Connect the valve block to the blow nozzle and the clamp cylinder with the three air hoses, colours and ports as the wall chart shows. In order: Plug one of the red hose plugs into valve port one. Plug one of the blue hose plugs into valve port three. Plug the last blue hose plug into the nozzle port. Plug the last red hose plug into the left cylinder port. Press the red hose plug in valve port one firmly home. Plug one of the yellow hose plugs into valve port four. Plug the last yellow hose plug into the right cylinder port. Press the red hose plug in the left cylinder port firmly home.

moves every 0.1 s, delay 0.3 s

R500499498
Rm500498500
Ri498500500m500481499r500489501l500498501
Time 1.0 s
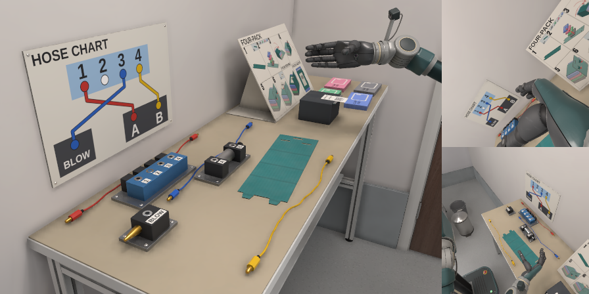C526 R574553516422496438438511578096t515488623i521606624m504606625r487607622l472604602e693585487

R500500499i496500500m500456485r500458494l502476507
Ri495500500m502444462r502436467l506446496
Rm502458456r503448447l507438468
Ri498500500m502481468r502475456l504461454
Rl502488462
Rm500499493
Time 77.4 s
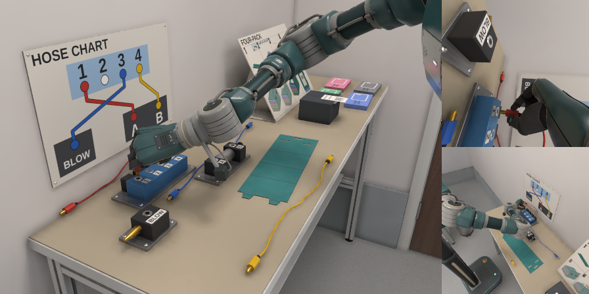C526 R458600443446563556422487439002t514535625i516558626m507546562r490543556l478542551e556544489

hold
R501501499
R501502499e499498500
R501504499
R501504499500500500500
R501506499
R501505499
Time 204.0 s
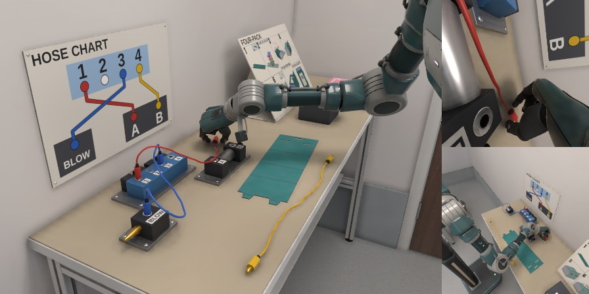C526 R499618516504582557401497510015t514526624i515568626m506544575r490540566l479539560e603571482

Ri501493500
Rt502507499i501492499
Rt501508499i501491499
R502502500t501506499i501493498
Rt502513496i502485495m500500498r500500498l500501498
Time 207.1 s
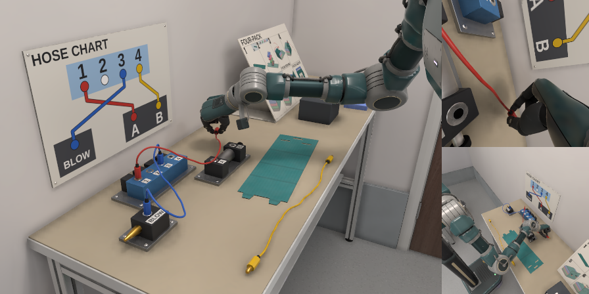C526 R499609516503584554401497511003t514534625i516557626m506545562r489543556l478542551e605568485

R507469497484507503500t504517494i499481492
R508472496484507503500t506517494
R508475494484506503500t507516495i500483493
R508477493484506504500
R509479492484507504500
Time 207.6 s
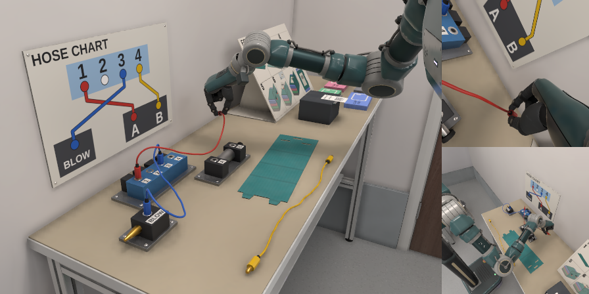C526 R503593516505596527403498523001t512535625i519557627m506545562r489543556l478542551e605562491

R509480490484507504500
R508481488484507505500
R508484486484507505500
R507486484485507506500
R506488482485507506500
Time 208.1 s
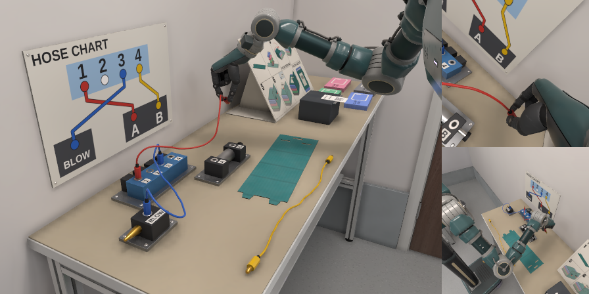C526 R507582511500600498406500534002t515534625i516557626m506545562r489543556l478542551e607561492

R506492480485507506500
R505495479485507507500
R504497478485507507500
R502500477486507507500t502517494
R501503477486507508500
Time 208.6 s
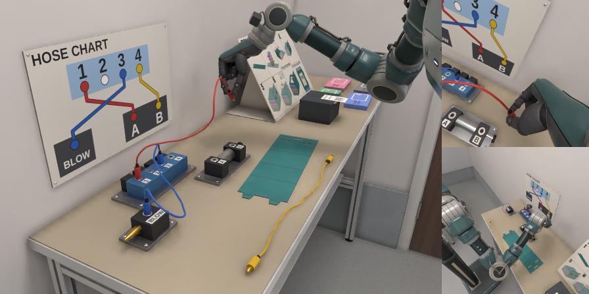C526 R510575502488595471411502545002t516534625i516557626m506545562r489543556l478542551e610565487

R501508476486507508500
R500512475486507508500
R499519475487508509500
R497526476487508509500
R497532480488507509500
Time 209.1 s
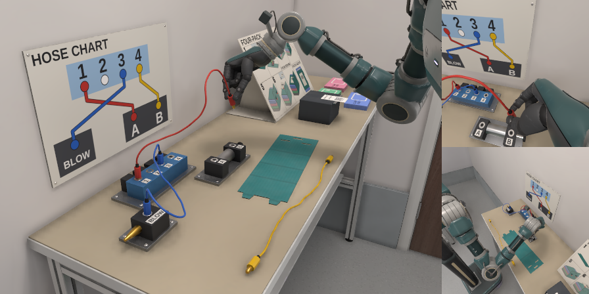C526 R510575490471581450417505555002t515534625i516557626m506545562r489543556l478542551e614575475

R498535485489506508500
R499533491492505506500
R500527496494504505500
R501516498t501519494i503481493
Rt501517495i503483494
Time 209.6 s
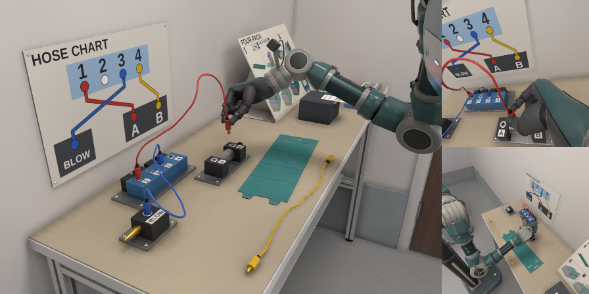C526 R508589479453562438424507564002t515534625i516557626m506545562r489543556l478542551e619584455

hold
Ri503482493
hold
hold
hold
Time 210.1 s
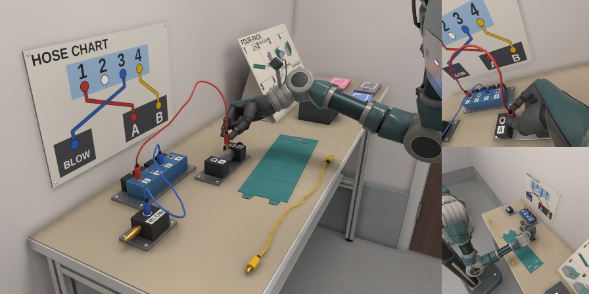C526 R508596478448557436426507567002t514534625i517557627m506545562r489543556l478542551e620585449

hold
Rt504517494
R496500494501500501500
R486503483502500503500
R480505476503500504500
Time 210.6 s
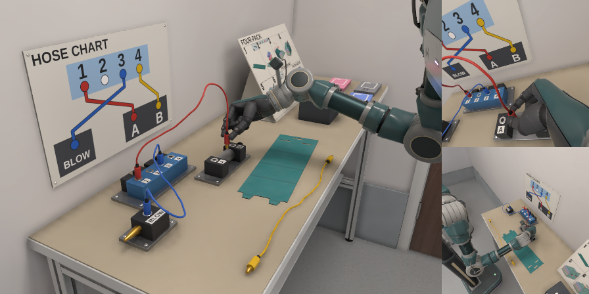C526 R508596478448557436426507567002t513534625i516557626m506545562r489543556l478542551e620585449

R482505478503500503500
R489503485502500502500e498501496
R495501493e502499502
R500500498
hold
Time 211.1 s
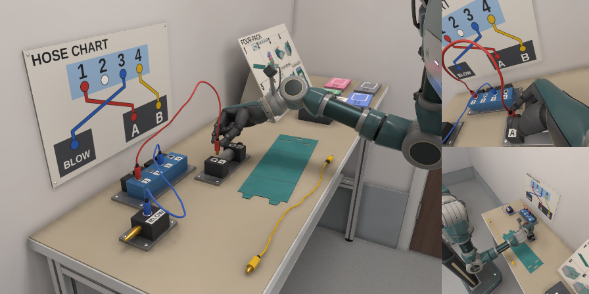C526 R501598471446557438425502567002t514534625i516557626m506545562r489543556l478542551e617587444

hold
hold
hold
hold
R501500499
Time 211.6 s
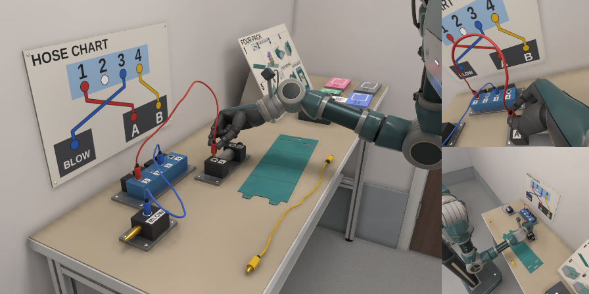C526 R500598470445556438426501567002t514534625i516557626m506545562r489543556l478542551e617587444

R502501499501500499500
R502503499
R501505499
R500506499
R500505499
R501503499
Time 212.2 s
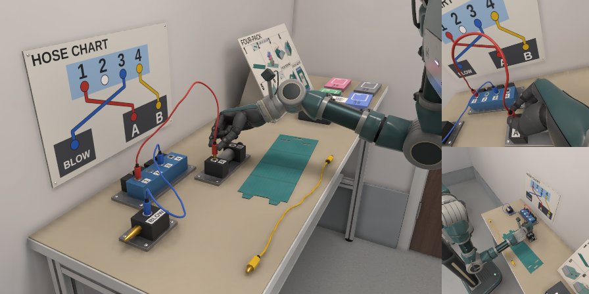C526 R500599470446557439426501567002t514534625i516557626m506545562r489543556l478542551e617587444

Rt504519494i503482493
Rt504522492i504479491
Rt504525491i504476489
Rt504528489i505473487
Rt505531487i506471485
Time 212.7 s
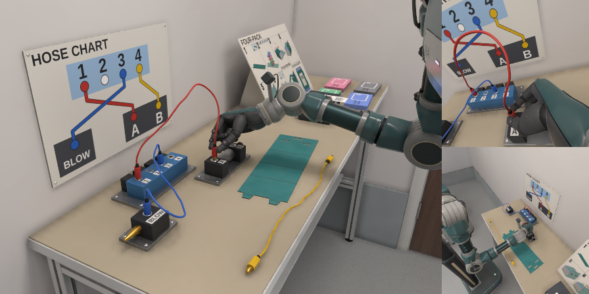C526 R500601470445557439426501567002t514534625i516557626m506545562r489543556l478542551e617587444

Rt505533485i505468483
hold
hold
hold
hold
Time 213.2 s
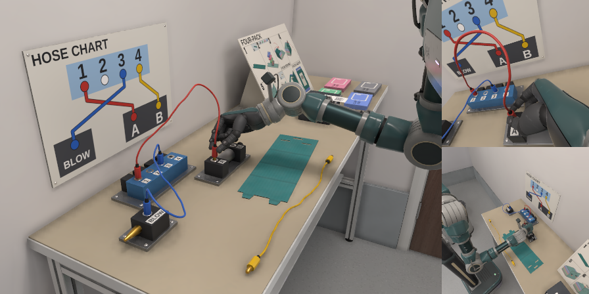C526 R500601470446557439426501567002t514534625i517556626m506545562r489543556l478542551e617587444

R500501498501500500500
R499501498502500501500
hold
R500502498
R501503498501500501500
R501505498502500502500
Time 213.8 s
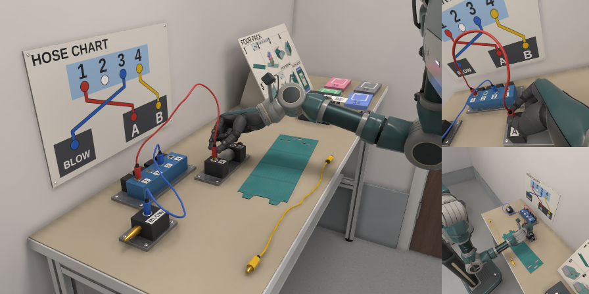C526 R500601470445557439426499567002t515534625i517556626m506545562r489543556l478542551e617587444

R501505498502500502500
R500505498502500502500
hold
hold
hold
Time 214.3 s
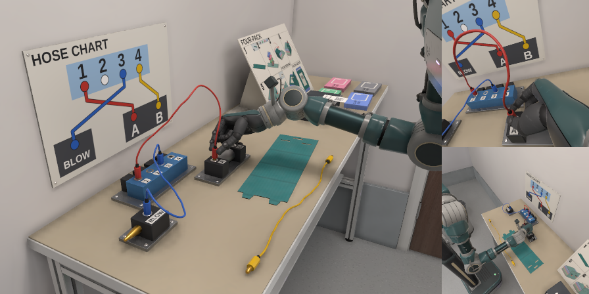C526 R501602469443557441426496567002t515534625i517556626m506545562r489543556l478542551e619587443

R499501499
R499500499t504525490i504475488
R499500500t501509498i501491497
Rt500499500i500501500
Rt500499500i500501500
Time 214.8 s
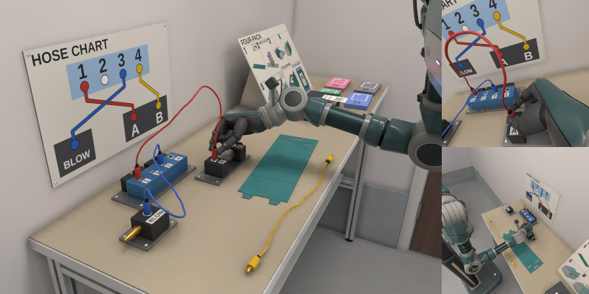C526 R501602469443557441426495567002t515534625i517556626m506545562r489543556l478542551e619587443

R500500499t500499500i500502500
Rt500498500i500502500
Rt500495499i500506499m500500502r500499501l500499501
Rt500494499i499507499r501497503l500500503
Rt500498499i499505499m500499505r500498506l500499504
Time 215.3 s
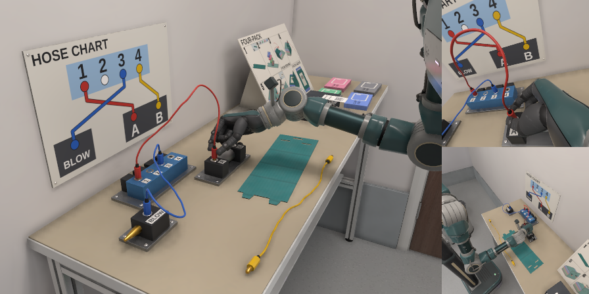C526 R500602469443557441426495567006t515531625i516559626m506545562r489543556l478542551e619587443

Rt500501500i499502500m500498508l501498506
R501499499501500501500m500499505r500500503
R501498498506500506500r500500502l501500502e510497502
R502497496510500511500t500501500m500500502r500500502l500500502
R504497496512500513500m500500502r500500502
